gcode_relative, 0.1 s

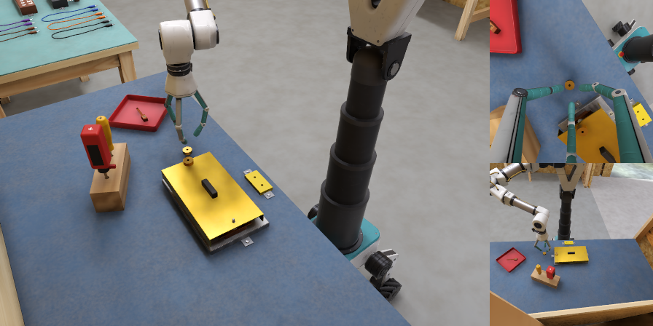R 440 -260 70, 0 1 -100, -25 97 1, 37, tips 0 -25 199, 22 12 200, -22 13 199. Base. Camera 884 592 808, -45 -59 -67, -79 61 0

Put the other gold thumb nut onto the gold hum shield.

G91 G1 X-0.3 Y-0.6 Z-5.2 A0.0 B0.0 C5.1 S37.2
